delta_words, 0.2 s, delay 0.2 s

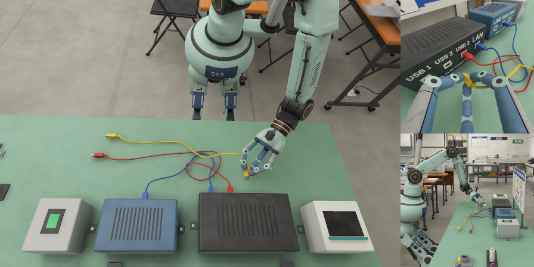R 193 646 271, -57 49 -66, -45 49 75, 14, tips 0 -15 145, 13 7 145, -13 7 145. Base. Camera 713, 5 85 53, 100 -6 0

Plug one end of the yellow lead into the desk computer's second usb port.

R right 5 up 6 away 9 tipaway 4 ccw 7 tipleft 28 close 3t500500499i498500499m502499499 B500500500
